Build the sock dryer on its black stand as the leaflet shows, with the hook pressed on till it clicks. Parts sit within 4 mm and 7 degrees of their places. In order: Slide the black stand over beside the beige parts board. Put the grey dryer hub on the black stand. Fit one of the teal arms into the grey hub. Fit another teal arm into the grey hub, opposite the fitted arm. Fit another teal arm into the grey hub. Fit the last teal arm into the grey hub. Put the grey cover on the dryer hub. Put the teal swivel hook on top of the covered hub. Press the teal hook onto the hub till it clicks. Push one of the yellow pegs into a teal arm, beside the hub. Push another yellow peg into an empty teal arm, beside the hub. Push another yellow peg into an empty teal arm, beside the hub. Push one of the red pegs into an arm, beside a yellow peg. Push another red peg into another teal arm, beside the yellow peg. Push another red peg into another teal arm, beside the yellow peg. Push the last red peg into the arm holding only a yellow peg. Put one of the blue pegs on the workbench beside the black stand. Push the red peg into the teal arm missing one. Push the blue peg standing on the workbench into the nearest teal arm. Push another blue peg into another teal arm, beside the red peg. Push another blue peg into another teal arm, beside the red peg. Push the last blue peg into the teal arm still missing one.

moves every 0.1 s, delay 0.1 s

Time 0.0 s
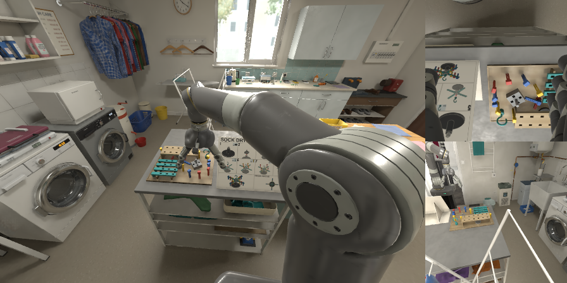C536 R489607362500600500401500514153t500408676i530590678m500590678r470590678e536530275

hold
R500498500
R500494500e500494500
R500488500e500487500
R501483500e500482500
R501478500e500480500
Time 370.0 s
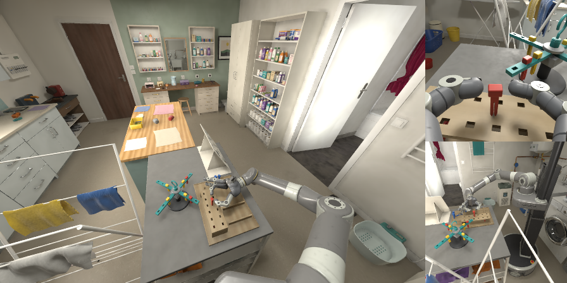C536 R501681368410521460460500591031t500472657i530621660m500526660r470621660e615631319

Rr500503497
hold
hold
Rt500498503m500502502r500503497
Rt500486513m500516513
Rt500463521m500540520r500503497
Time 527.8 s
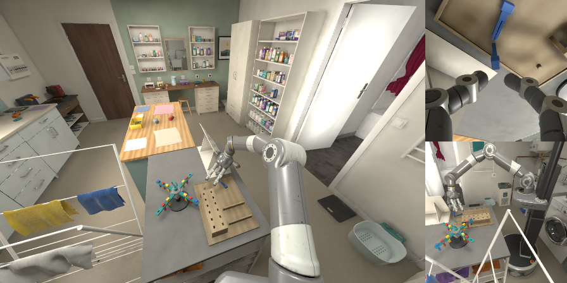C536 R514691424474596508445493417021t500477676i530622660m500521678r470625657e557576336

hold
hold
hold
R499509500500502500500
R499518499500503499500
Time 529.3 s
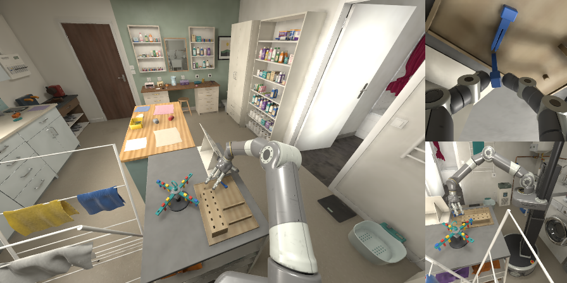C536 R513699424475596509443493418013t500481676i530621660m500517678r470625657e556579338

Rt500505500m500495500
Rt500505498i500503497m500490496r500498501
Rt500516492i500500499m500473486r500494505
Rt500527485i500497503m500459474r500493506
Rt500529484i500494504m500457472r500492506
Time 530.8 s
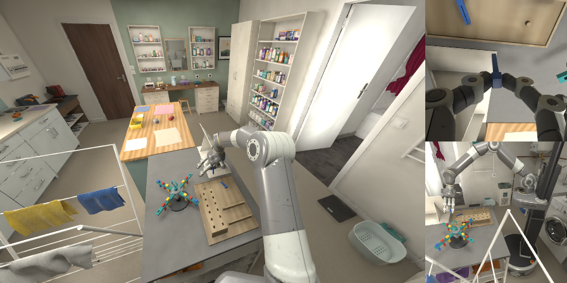C536 R497675422488597522404494474007t500484675i530598675m500515677r470597675e534560325

R449487495500534498500i500497501r500498501
R450488495500534499500
R451489494499533499500
R453489495499531499500
R461493496500526499500
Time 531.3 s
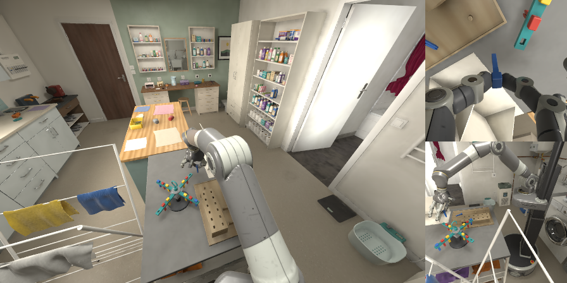C536 R470668419505597523407496537007t500485675i530596676m500515677r470595676e506565320

R471497497500520499500
R483504498500511500500
R492510499500503500500
R498512500
R500510500
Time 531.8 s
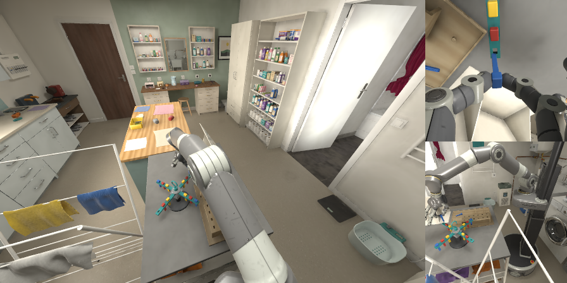C536 R461670418510597521416496555007t500485675i530596676m500515677r470595676e498572320

R500506500
hold
hold
hold
R503503500503500503500
R504505500505499505500
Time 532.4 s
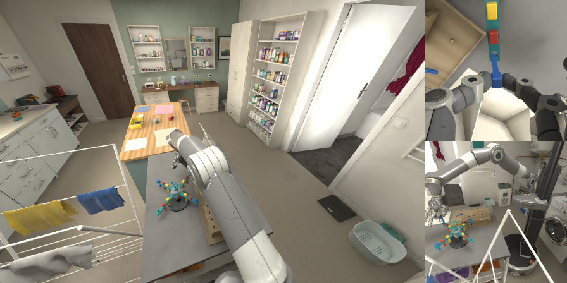C536 R461672418509597522416495554007t500485675i530596676m500515677r470595676e499571320

R503504500
R501503500
R500507500
R500508500
hold
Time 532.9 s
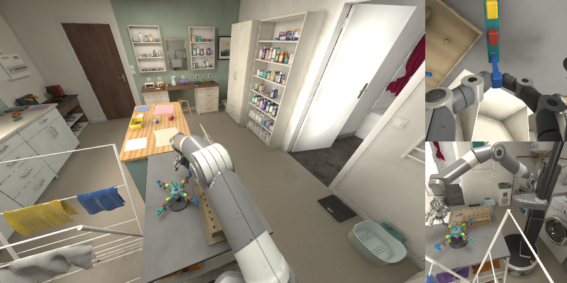C536 R462676418505596526416491553007t500485675i530596676m500515677r470595676e500570320

hold
hold
R500500499
R500502499
R500509499
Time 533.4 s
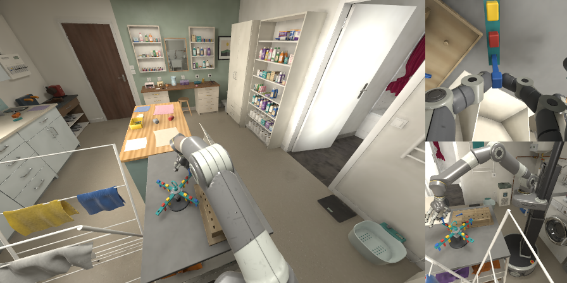C536 R462676418505596526416490553007t500485675i530596676m500515677r470595676e500570320

R500519499
R500525499e493510504
R500526499
R499516499
R500505499t500521490i500499500m500465481
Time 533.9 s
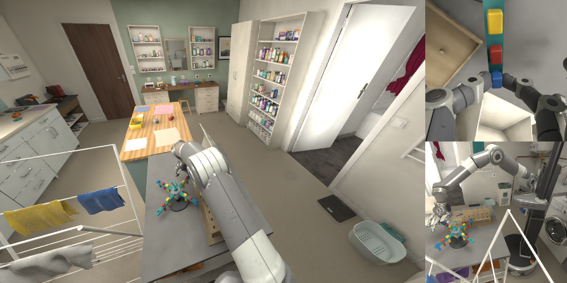C536 R462688418506596526416491553007t500485675i530596676m500515677r470595676e497575322

R500500499500500501500t500507497m500487495
Rt500499500i500501500m500501500
Rt500498500i500501500m500502500
Rt500497500m500502500
Rt500496500m500503500
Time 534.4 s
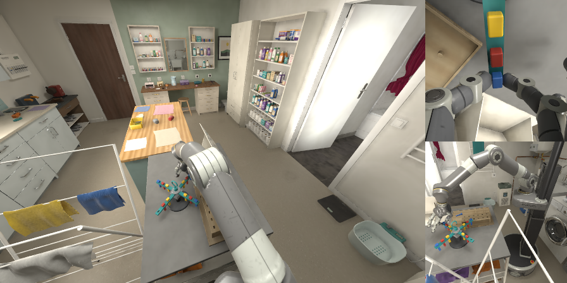C536 R461688418505597526416490553014t500481675i530596676m500518678r470595676e498574322

Rt500494500i500514492m500505499r500514493
Rt500494501i500517490m500504500r500520489
Rt500496501i500516490r500520488
Ri500514490r500515489
Ri500511492r500511492
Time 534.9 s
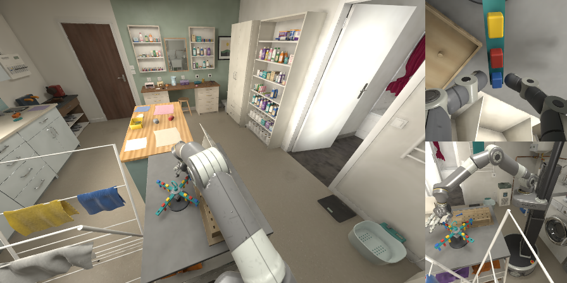C536 R461688418505597526416490553023t500476676i530615665m500522678r470617663e498574322

Ri500509493r500507494
Ri500506496
Rr500501498
Rr500504496
R500498500
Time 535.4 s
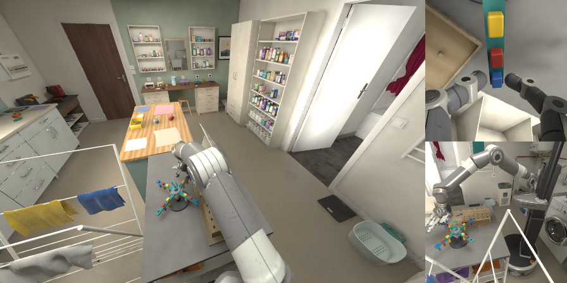C536 R462688418505597526416490553024t500475676i530624658m500522678r470620661e498574322

R501490500i500501499r500505496
R502482500r500505496
R503482499r500503497
R503487499
R502494500
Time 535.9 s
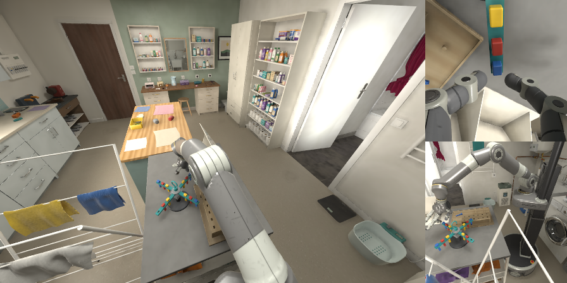C536 R462681417505597526416490553024t500475676i530623658m500522678r470623659e499571320

R501498500r500503497
Rr500504496
hold
Rm500501500
Rt500490504m500510503
Rt500468507m500532506
Rt500447504m500553503
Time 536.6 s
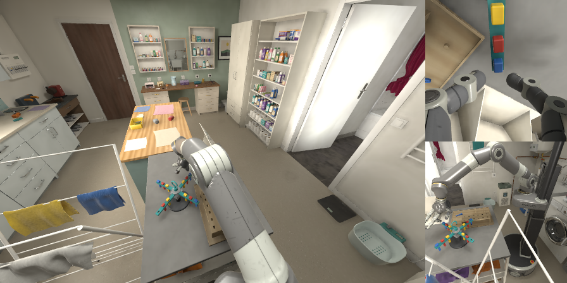C536 R463680417505597526416490553046t500465680i530623658m500534682r470622659e499570320

Rt500443497m500555497
Rm500538494
Rt500478493
hold
hold
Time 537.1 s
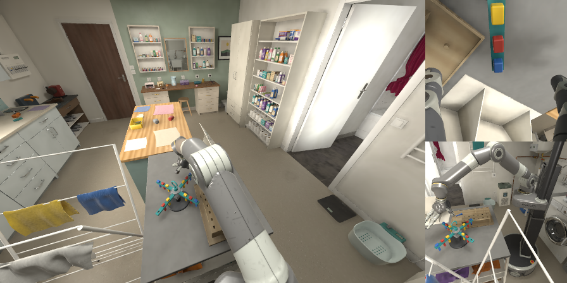C536 R463680417505597526416490553153t500410677i530623658m500590679r470622659e499570320

R506500496499506500500t500502499m500496500r500503497
R512499492498512501500t500510499m500488499
R514499490498514502500t500511499
R516499490497515502500t500510499m500490499
R516500489497516502500t500508500m500489500
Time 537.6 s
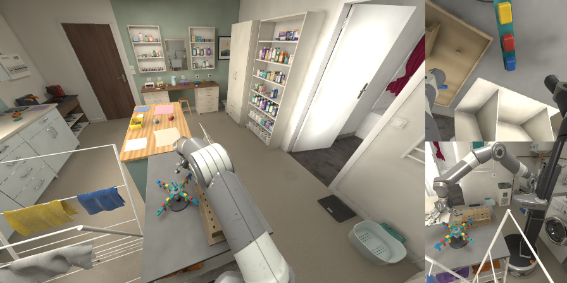C536 R469680413507597521429490570134t500420676i530623658m500577678r470621660e500568319

R516499490497516502500t500507500m500488500
R516499489498515502500t500507500m500488500
R516499489498516502500t500507500m500488500
R516499489497516502500t500507500m500488500
R516499490498515503500t500507500m500488500
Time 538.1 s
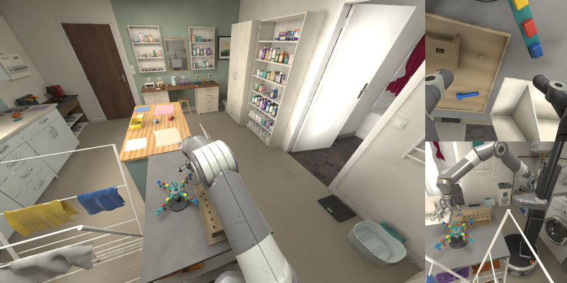C536 R479680407508599514457491590102t500431676i530623658m500557678r470621660e502564316

R517500490498515503500t500508500m500488500
R516499489498516503500t500509499m500488494
R515499489498516503500t500510500m500488489
R516500489499515503500t500510500m500487484
R516499489499515503500t500510500m500489488
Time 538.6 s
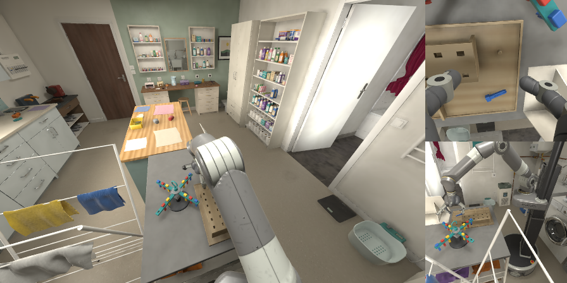C536 R486680401506599510484491598072t500442676i530623658m500538667r470621660e506559313

R516499489499516503500t500509499m500490493
R516499490499516503500t500511492m500491498
R516500490499515503500t500512487m500494499
R517500490500515503500t500513484m500496500
R518500491500516503500t500512488
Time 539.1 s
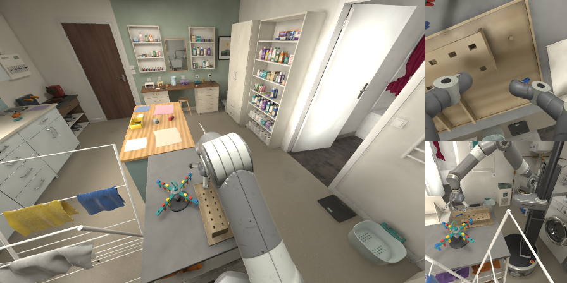C536 R495679395502600508515492599042t500461664i530623658m500526660r470621660e509554310

R518502494500515503500t500509494m500499500
R517503497500513502500t500506498
R515504500500511502500t500505500
R514505502500509502500t500494503i500501499m500497499r500503497
R513505504500507501500t500503501i500502498m500499500r500505496
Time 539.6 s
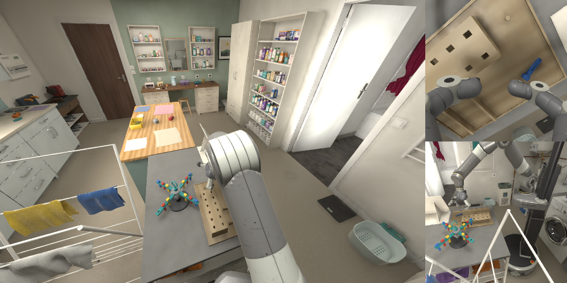C536 R505681394500600508540493591032t500468659i530623659m500524660r470621660e512553310

R512506506501507501500m500501500e500504504
R511506507501507502500m500501500r500504497e500505505
R511506508501507502500t500503499r500501499e501505507
R511507509501508501500e502505508
R510507508501507501500e502506508
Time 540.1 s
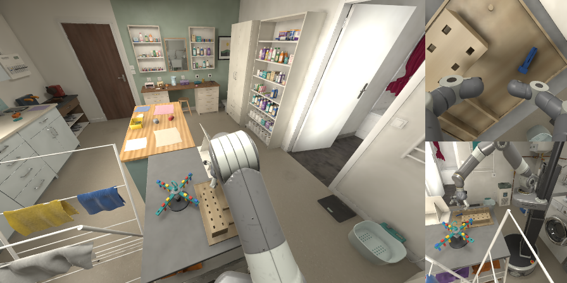C536 R510685398498600509552493585028t500473658i530623659m500524660r470624658e513555314

R509507508501507501500e503506507
R510506509501508501500r500502498e503506508
R511507509501508502500e502506508
R510507509501507502500e502506507
R510506509501507501500r500503497e503506507
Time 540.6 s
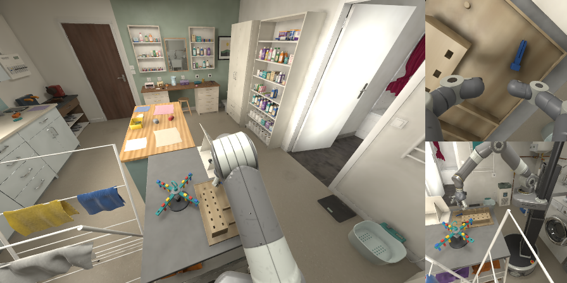C536 R516689404497599511565494576028t500473658i530623659m500524660r470622659e514559318

R511506508501507501500
R510507508501507501500
R510507509502508501500
R510507509502508501500
R510507508501507501500
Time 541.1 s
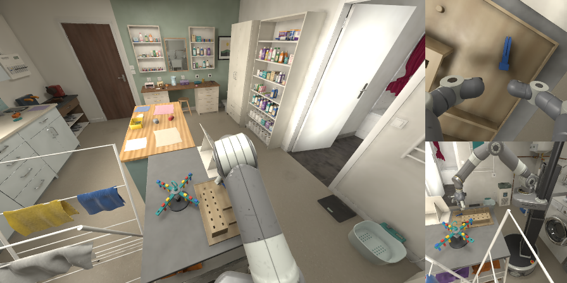C536 R522693408497599513574493566028t500473658i530623659m500524660r470622659e516562322

R508508507501506501500
R506511505501505501500
R504512504
R503512503
R502512501
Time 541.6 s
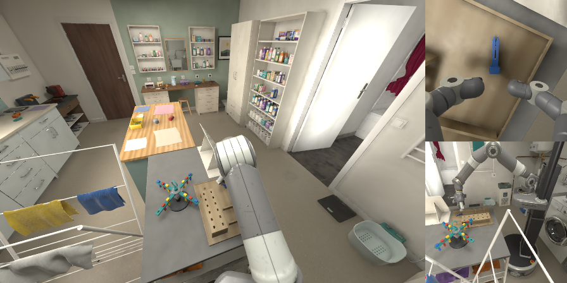C536 R525699411497599514579494561028t500473658i530623659m500524660r470622659e517567326

R501512500
R500512499
R500513499
R500512500
R500510500
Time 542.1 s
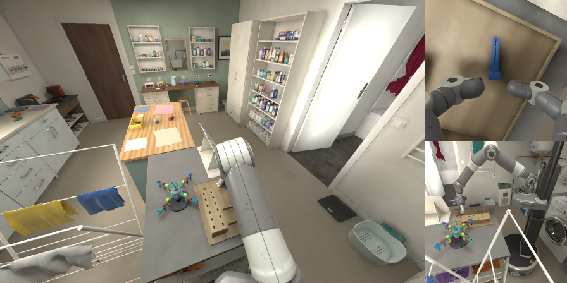C536 R525705411497599514579494561028t500473658i530623659m500524660r470622659e517570329

R500505500
hold
hold
hold
R501508499
R502515499
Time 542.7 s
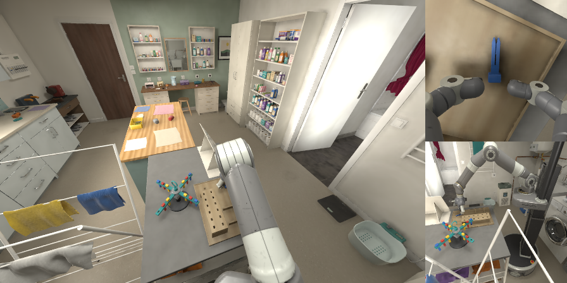C536 R525707411497599515579494561028t500473658i530623659m500524660r470622659e517572330

R502516499
R501513500
R500511499
R500509500
hold
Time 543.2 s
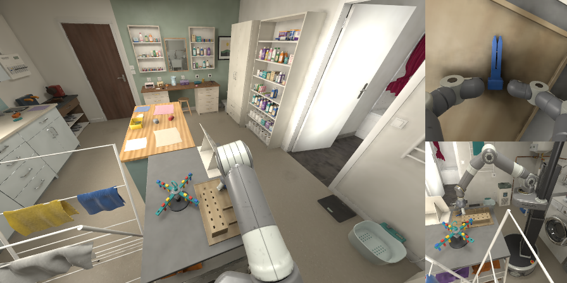C536 R525715411497599514579494561028t500473658i530623659m500524660r470622659e517576333

hold
R500501500
hold
Rt500504500i500502498m500496500r500502498
Rm500495500
Rm500495500
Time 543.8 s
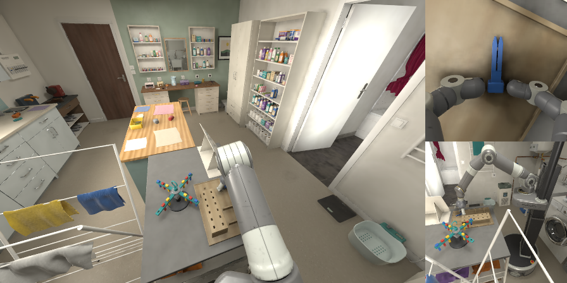C536 R525716411497599514579494561023t500476657i530623659m500521660r470622660e518576333

Rt500503500i500502498m500495500r500503497
R501500500m500495500
Rt500499501m500499500
Rt500500499i500502498m500498499r500503497
Rt500502499i500499501m500495497r500500499
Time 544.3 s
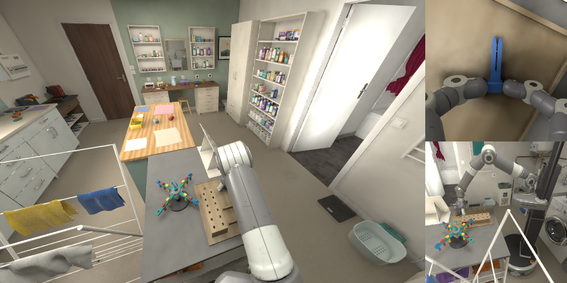C536 R526716411497599514579494561018t500477658i530622660m500518660r470621661e518576333

Rt500503498i500495504m500493496r500496503
R500498500i500492506r500493505
R500496500t500505498i500491506m500493497r500494504
R500493500i500492506r500497502
R500492500i500492505
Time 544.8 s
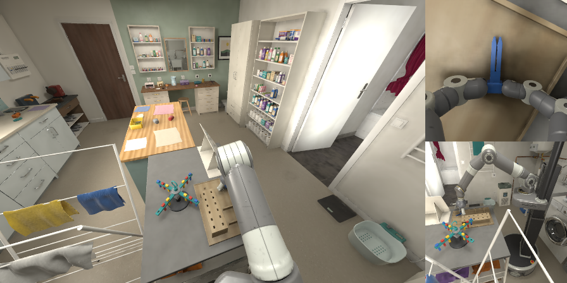C536 R526714411497599514579494561016t500478657i530611668m500516659r470606671e518575332

R500494500i500492505r500502498
R500498500
Ri500495503r500503498
hold
R500498500
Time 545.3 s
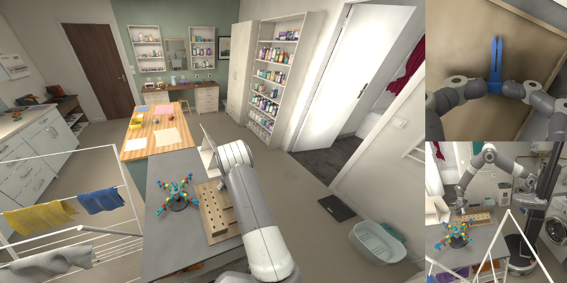C536 R525713411497599514579494561015t500478657i530602674m500517659r470604673e517574332

R500489500
R500478500
R500470499
R500468499500502501500
R498472499498508505500
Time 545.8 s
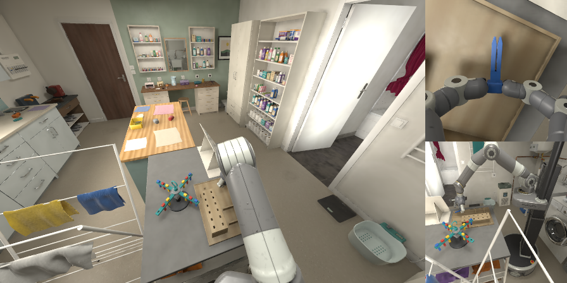C536 R525701411496599515580494560015t500478657i530601674m500517659r470605672e518567327

R497478498496513509500
R496482497495518512500
R495483495494521514500
R494484494493521515500
R493485494493521515500
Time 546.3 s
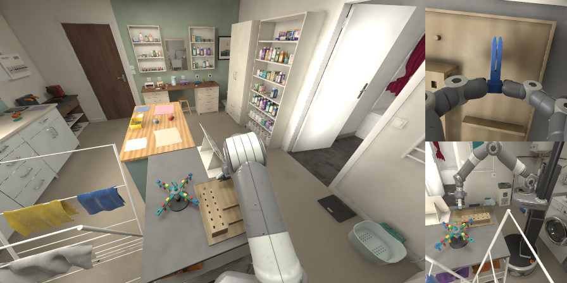C536 R522690408478597510594518529015t500478657i530601674m500517659r470605672e524562325

R493486493492520515500
R493487492491520515500
R492487492490520516500
R491488492490519516500e510498500
R491489491489518516500
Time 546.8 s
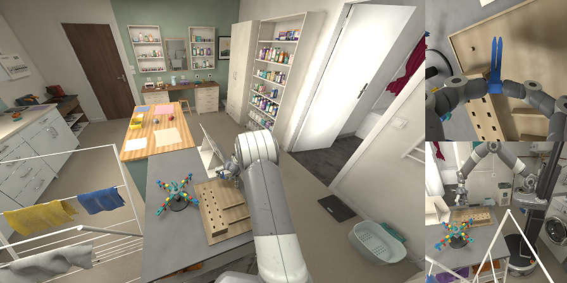C536 R516682403452587507585549482015t500478657i530601674m500517659r470605672e530559324

R490490491487518515500
R490492491487517515500
R490493490487517516500
R490494490486516516500
R491495490486515516500
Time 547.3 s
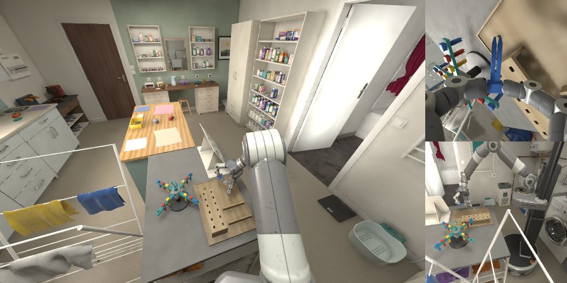C536 R510677398430571506556560443015t500478657i530601674m500517659r470605672e536560325

R490496490485515515500
R489496490484515515500
R489497490484514516500
R490499489484513517500
R489500489483513516500
